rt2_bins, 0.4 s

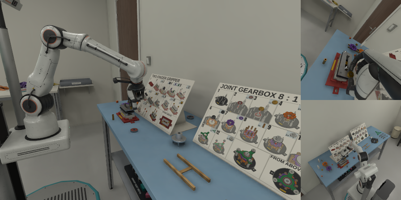R 558 -97 70, 2 3 -100, 27 96 3, 11, tips 18 42 155, 30 85 157, 9 63 99, -14 58 89, -31 58 80. Base. Camera 232 -1001 387, 43 86 -26, 89 -45 -1

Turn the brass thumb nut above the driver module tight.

0 128 128 128 128 128 128 240 120 132 128 136 124 128 128 128 128 128 128 128 128 128 128 128 128 128
